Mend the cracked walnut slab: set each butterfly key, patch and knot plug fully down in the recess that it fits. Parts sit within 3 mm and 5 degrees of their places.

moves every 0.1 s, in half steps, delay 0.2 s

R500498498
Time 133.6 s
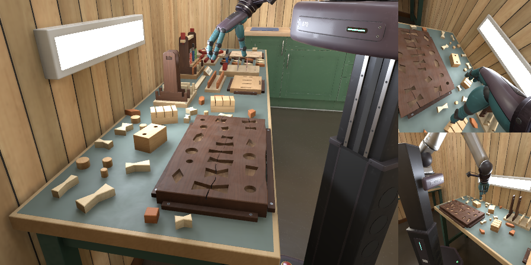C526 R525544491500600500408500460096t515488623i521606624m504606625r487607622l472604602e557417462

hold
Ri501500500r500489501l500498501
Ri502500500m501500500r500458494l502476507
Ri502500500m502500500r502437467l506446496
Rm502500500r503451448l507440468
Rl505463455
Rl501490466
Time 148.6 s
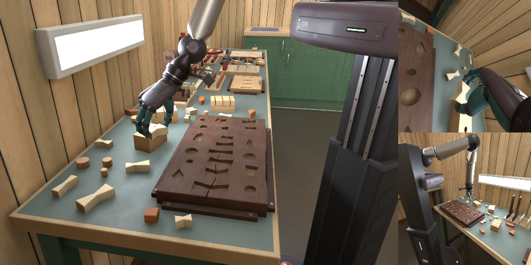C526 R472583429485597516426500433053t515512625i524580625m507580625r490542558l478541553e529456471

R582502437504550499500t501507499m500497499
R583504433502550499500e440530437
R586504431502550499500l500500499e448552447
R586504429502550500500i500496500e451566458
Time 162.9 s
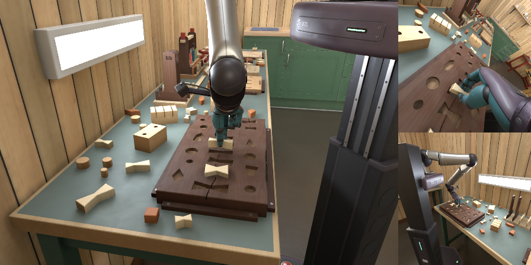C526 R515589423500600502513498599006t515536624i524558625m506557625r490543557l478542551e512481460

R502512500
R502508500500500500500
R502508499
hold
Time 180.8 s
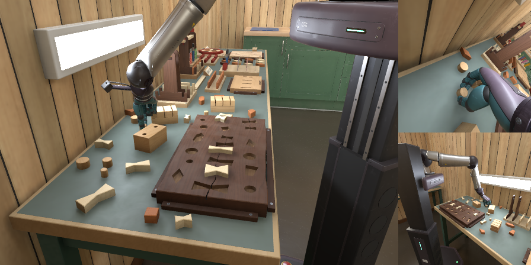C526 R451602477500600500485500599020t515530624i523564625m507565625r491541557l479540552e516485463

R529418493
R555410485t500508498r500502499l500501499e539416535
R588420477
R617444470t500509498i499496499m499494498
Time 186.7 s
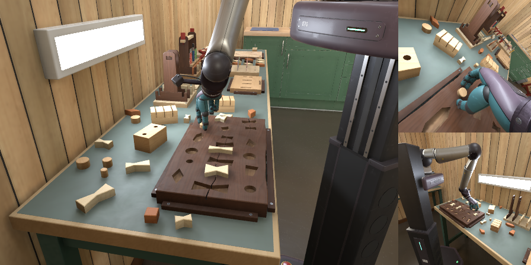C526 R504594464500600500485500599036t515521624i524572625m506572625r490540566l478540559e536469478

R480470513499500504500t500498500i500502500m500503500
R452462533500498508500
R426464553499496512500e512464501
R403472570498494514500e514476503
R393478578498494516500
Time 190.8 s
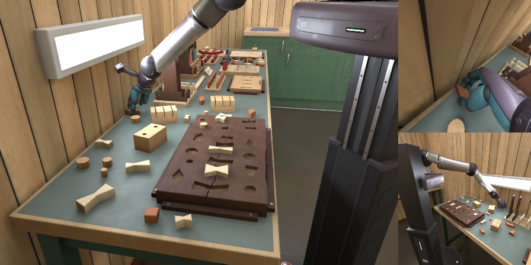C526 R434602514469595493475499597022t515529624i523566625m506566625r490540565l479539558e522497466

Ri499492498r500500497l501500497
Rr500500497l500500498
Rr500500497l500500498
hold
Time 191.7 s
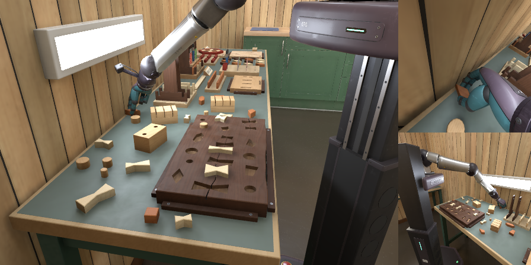C526 R434602514469595492475500597021t515530624i523566625m506566625r491541558l479540552e522497466

R534436432500464500500e545408549
R546446411500458500500r500501499l500501499e555418549
R549460397498454500500e565436546
R551474389498452500500
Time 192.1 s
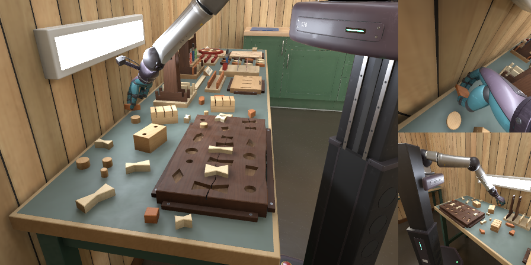C526 R436593509469595490466499594021t515530624i523566625m506566625r490541557l478541551e526485472

R552480385498450500500
R553484383500450500500
R553486382500450500500e561490528
R551488381500450500500e558498525
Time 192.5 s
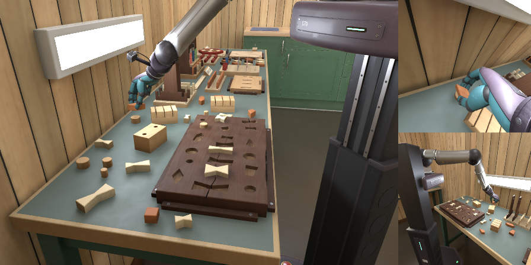C526 R444588491473595482442500582021t515530624i523566625m506566625r490542556l478542551e537477479

R554492380498450500500e549502519
R554494378498450500500e538498514
R555496376498450500500
R555494376500452500500
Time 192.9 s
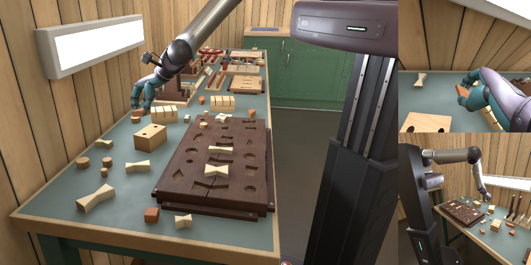C526 R453586472480595475422500563021t515530624i523566625m506566625r490542556l478542551e546475483

R555494374500452502500
R555496374500452500500
R556498372498450500500
R556498370498450500500
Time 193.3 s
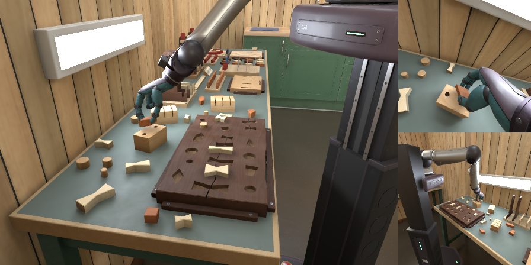C526 R462586451487595471408500539021t515530624i523566625m506566625r490542556l478542551e551475485

R556500370498450500500e490510498
R556500370500452500500e477510492
R556500370500452500500e470506490
R556502370500452500500
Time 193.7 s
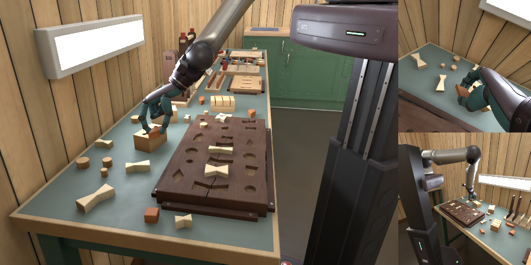C526 R471586430496595468401500512021t515530624i523566625m506566625r490542556l478542551e550475485

R556502372500454500500
R554504380500456500500
R548506395500462500500
R537508419500470500500
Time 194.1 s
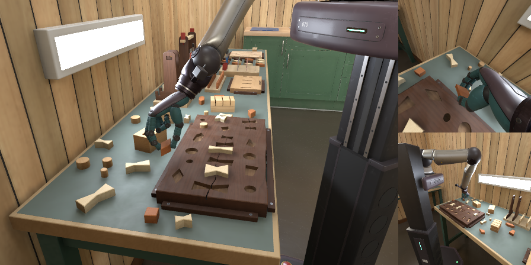C526 R480586409505595468401500484021t515530624i523566625m506566625r490542556l478542551e544477482

R524510446498480500500
R513512472
R505512489
hold
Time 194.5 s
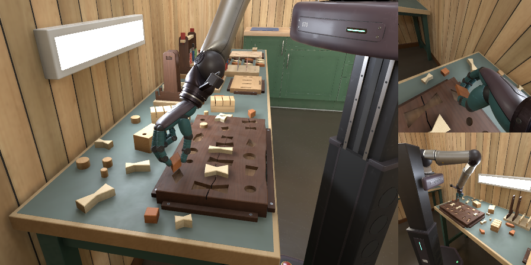C526 R487587395511595470406500466021t515530624i523566625m506566625r490542556l478542551e536478479

hold
hold
hold
hold
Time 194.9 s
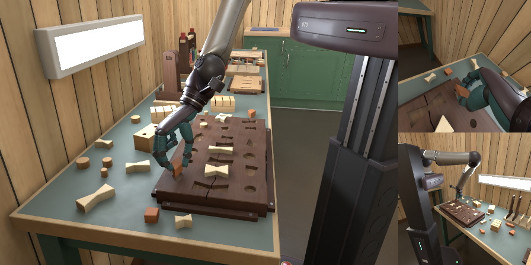C526 R487589393511594469406500465021t515530624i523566625m506566625r490542556l478542551e536480478

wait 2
R502506499
R502514499
R502520499
R502520499
R502516500
R502512500
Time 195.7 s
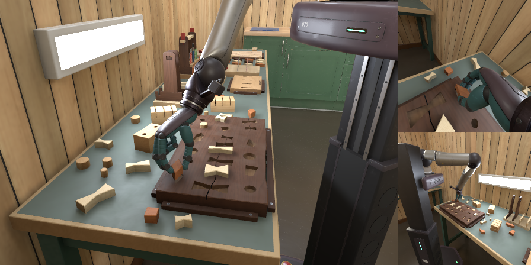C526 R487591393512594469406500465021t515530624i523566625m506566625r490542556l478542551e536482478

R502508500
R502508499
hold
hold
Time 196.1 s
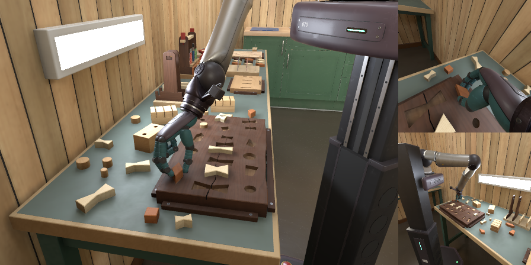C526 R487593393511594469406500465021t515530624i523566625m506566625r490542556l478542551e536484478

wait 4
Rt501511497i500495499m499495499r500501500
Rt500504499i500498500m500498500
Rt500499500i500501500m500501500r500499500
Rt500497500i500503500m500503500r500499500
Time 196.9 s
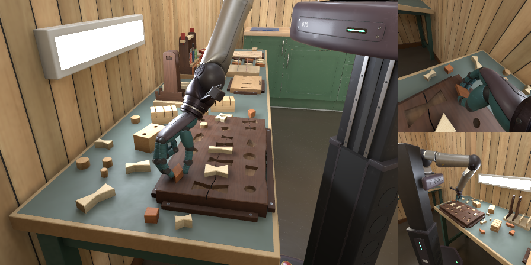C526 R488594393511594469406500465021t515530624i524566625m506565625r490542556l478542551e536485478

Rt500496500i500505500m500505500
hold
Ri500501500m500504501
hold
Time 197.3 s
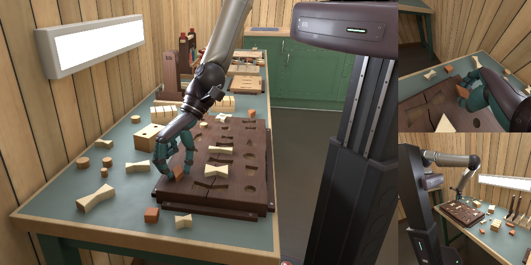C526 R488594393511594469406500465027t515526624i524569625m506567624r490542556l478542551e536485478

Rt500497500i500501500m500505501r500500502l500499501
Ri500502500m500506501r500500504l500499503
R500498498t500497500m500506501r500499503l501498506
Ri500502500m500506501r500499506l500499504
R500496498i500501500
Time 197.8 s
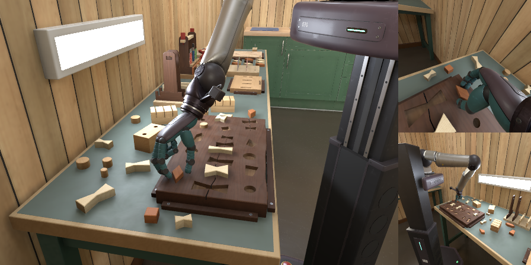C526 R488594393511594469406500465035t515522624i524572625m506572625r490542559l478541553e536485478

R500486500r500500504l500500502
R494474500502500500500t500503500i500496500m500497500r500500503l501499504
R474468506506498501500m500495500
R449472512512498503500m500495500
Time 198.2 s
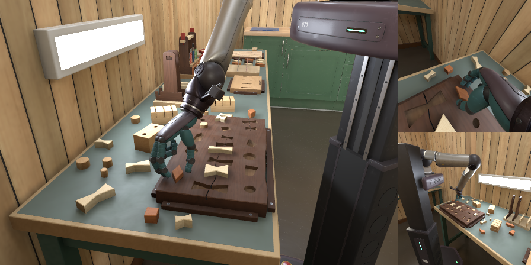C526 R487593393511594469406500465039t515521624i524573625m506577626r490541564l478540557e536485478

R420480521517498506500t500500501i500499500m500499500
R398488525521498507500t500505499i500498499m500498499r500500499l500500499e430448451
R385494530522496510500t500499500i500501500m500499500r499500500l501500500e426452442
R379496531522496510500t500499500i500501500m500497500l501500500e424458433
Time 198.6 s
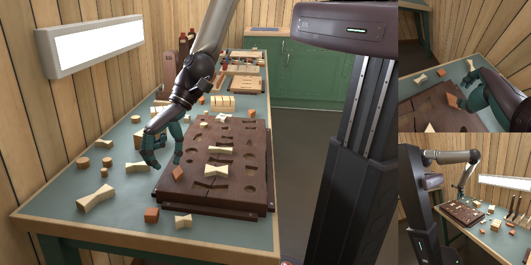C526 R478589396510597476407500464032t515524624i524569625m506572625r490540566l479539560e529476475

R379498531522496510500t500498501l500500501e426464427
R379498531522498510500m500499500
R385502530520498509500
R394504528518498509500r501500500
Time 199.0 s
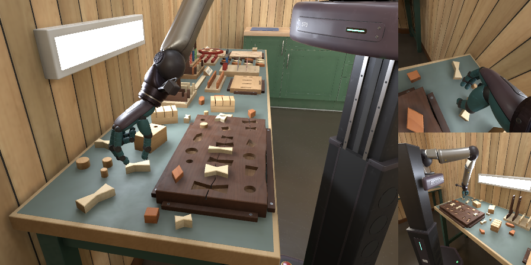C526 R458589402505599488408501462031t515524625i524569625m506569625r490540566l479539560e517469464

R416512522514498508500
R442516516511498505500
R469520509507498504500
R488516505
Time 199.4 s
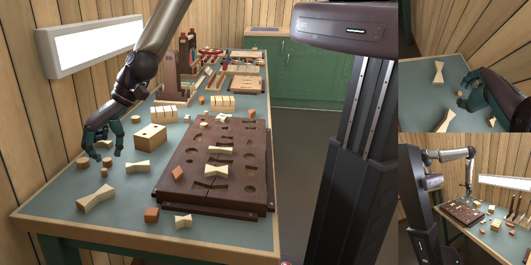C526 R441590406501600498408500461031t515524625i524569625m506570625r490540566l479539560e508467453

R498510500
hold
hold
hold
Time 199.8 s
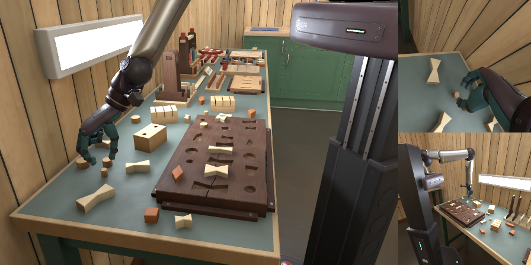C526 R438593407500600500408500460031t515524625i524569625m506570625r490540566l479539560e505469450

R502514499
R504528501t500502499
R504540501t500507499i500499500m500498500r500500499l500500499
R502542500t500505500i500496500m500495500r499500500
R502536499
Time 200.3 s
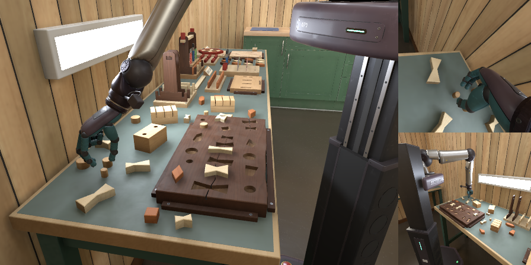C526 R438595407500600500408500460030t515524625i524569625m506570625r490540566l479539560e505471450

R502526499i500496500
R502514499t500504499i500499500m500498499
R502506500t500500499i500499500m500499500
Rt500499500
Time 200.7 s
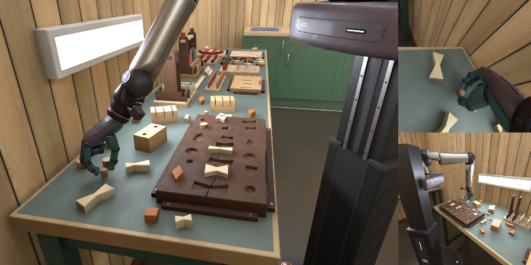C526 R438601407500600500408500460021t515529625i524565625m506565625r490540566l478539559e505478451

Rt500503500i500496500m500496500
Rt500503500
Rt500504500i500496500m500496500
Ri499500500m500499500
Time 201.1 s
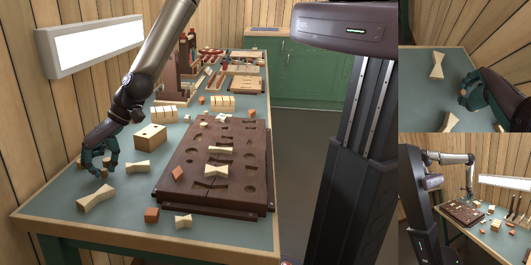C526 R438602407500600500408500460018t515530624i524564625m506563625r490540566l478539559e505479451

Rt501506498i499498499m500498499r500500498l501500499
Rt501511496i499496498m500496497r500500497l501500497
hold
Ri500494498m500495498r500500497l501500497
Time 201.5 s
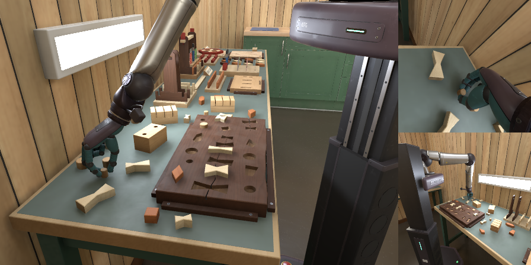C526 R438602407500600500408500460013t515533624i523562625m506560625r490540566l479539559e505479451

Rr500500497
Ri499494499l501501498
Rr500501497l500500498
hold
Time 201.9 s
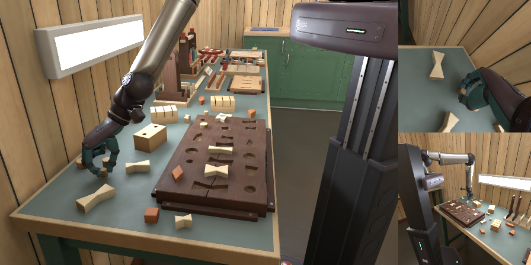C526 R438602407500600500408500460010t516535623i524561625m507560624r490540562l479539555e505479451

Rr500501497l500500498
R504488499
R504470499
R518446501r500501498l500501499
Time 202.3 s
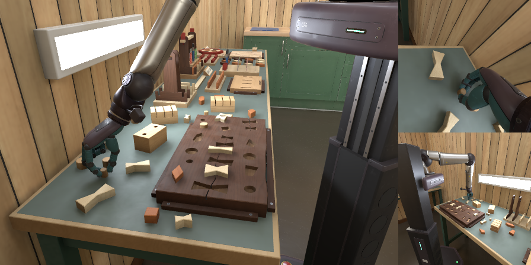C526 R438602407500600500408500460011t515535623i524561625m507559624r490541559l479539553e505479451

R539428502
R571426504
R602436506r500501499l500501499
R627456506e566460571
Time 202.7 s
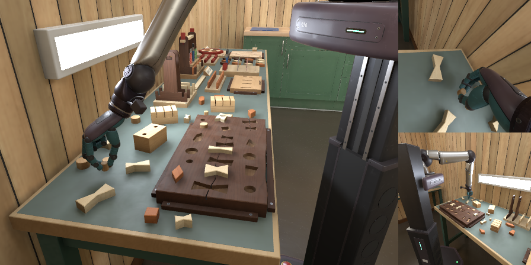C526 R440595408500600500408500460011t515535623i524561625m507559624r490542556l478541552e506472452

R639470507
R645484506
R645490506
R643496506
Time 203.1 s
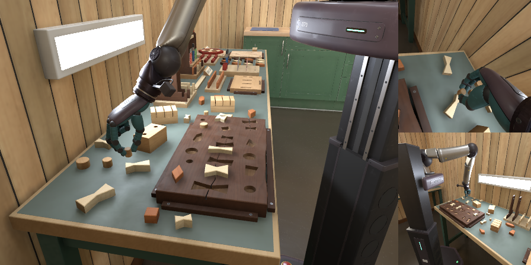C526 R458587409500600500408500460011t515535623i524561625m507559624r490543556l478542551e516464462

R637500506e583518563
R620504506e575524552
R594510504e560526540
R562512501e541528525
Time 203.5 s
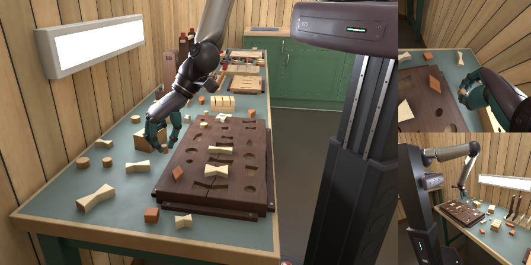C526 R481586410500600500408500460010t515535623i524561625m507559624r490543556l478542551e529465473

R533516498e519522513
R513512499e507518504
R504508499e498506500
Re500504500
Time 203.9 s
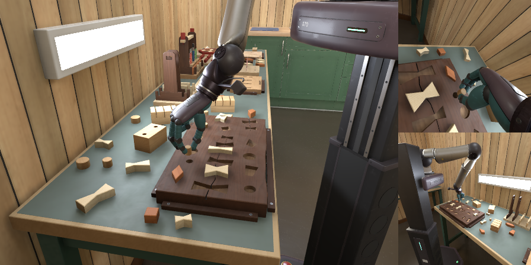C526 R494587411500600500408500460010t515535623i524561625m507559624r490543556l478542551e538470479

hold
hold
hold
hold
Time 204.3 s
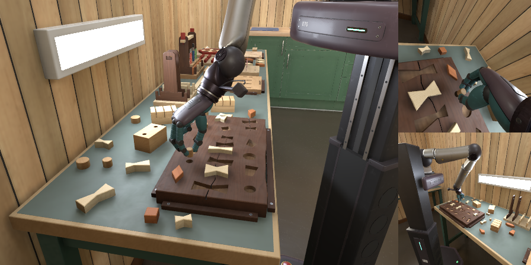C526 R494589411500600500408500460010t515535623i524561625m507559624r490543556l478542551e538471479

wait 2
R500506500498500501500
R500514500
R502520500495500503500
R502520499498500501500
R502516499
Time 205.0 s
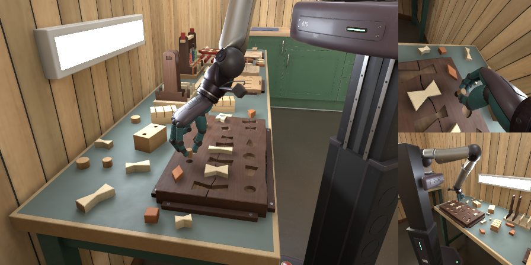C526 R494589411500600499408499460010t515535623i524561625m507559624r490543556l478542551e539472480

R500512500t499509498i499494498m499496499
R500510498
R502508499
Rt501510497m500495498
